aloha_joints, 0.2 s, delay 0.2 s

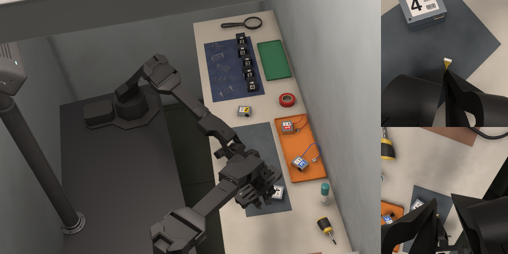R joints 39 13 89 -1 73 -77, 401 -196 153, 7 4 -100, -89 -45 -8, 22. L joints 55 42 72 6 42 168, 401 -30 17, 19 -38 -91, -89 -46 0, 2. Camera 203 -1044 1449, 3 68 -73, 97 -19 -14
[0.951, 0.734, 1.252, 0.097, 0.725, 2.938, 0.04, 0.681, 0.234, 1.545, -0.012, 1.281, -1.351, 0.33]

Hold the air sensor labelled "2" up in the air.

[0.959, 0.763, 1.208, 0.099, 0.738, 2.936, 0.03, 0.681, 0.234, 1.545, -0.012, 1.280, -1.351, 0.33]
